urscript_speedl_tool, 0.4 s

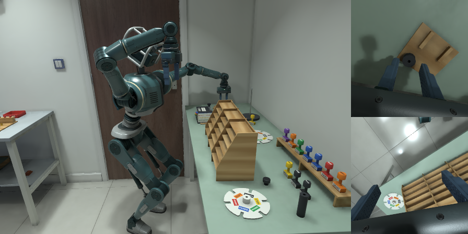R -22 179 1005, 0 100 0, 35 0 94, 110. L 391 537 1881, 0 100 0, -100 0 -3, 37. Base. Camera 594, -1 33 94, 100 4 0

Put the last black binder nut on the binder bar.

speedl(in_tool([0.000, 0.000, 0.000, 0.00, 0.00, 0.00]), a=5) # right
rq_move(0) # right
speedl(in_tool([0.001, -0.001, 0.054, 0.00, 0.00, 0.28]), a=5) # left
rq_move(169) # left
set_base([0.000, 0.000, 0.000])
